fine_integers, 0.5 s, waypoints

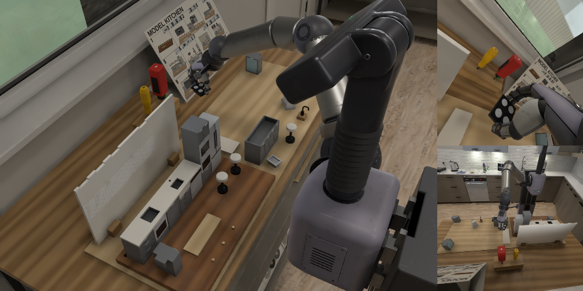R 589 -406 208, 0 0 -100, 92 -39 0, 45, tips 13 10 104, 20 67 105, 5 68 105, -8 36 47. Base. Camera -7 504 993, 37 -62 -69, -88 -48 -4
58928,-40605,20831,-26209,-17261,-17,4520,1264,983,10446,1976,6749,10519,546,6777,10516,-836,3584,4676,0,0,0

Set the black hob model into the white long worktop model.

60329,-28376,28142,-20675,-23561,-74,3046,1347,2453,10248,1905,5910,10433,517,6123,10354,-834,3587,4668,-10,-13,-1
